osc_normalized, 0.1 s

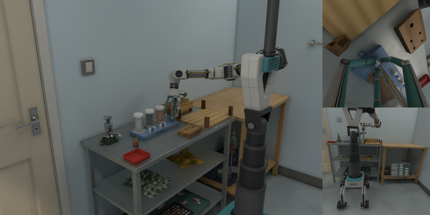R 591 0 862, -17 30 -94, -38 86 34, 18, tips 0 -12 195, 14 11 198, -11 11 197. Base. Camera -599 1311 1506, 67 -68 -30, -72 -70 -1

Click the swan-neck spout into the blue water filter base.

[0.003, 0.000, 0.023, 0.000, 0.000, 0.000, 0.73, 0.000, 0.000, 0.000, 0.000, 0.000, 0.000, 0.000, 0.000, 0.000, 0.000, 0.000, 0.000]
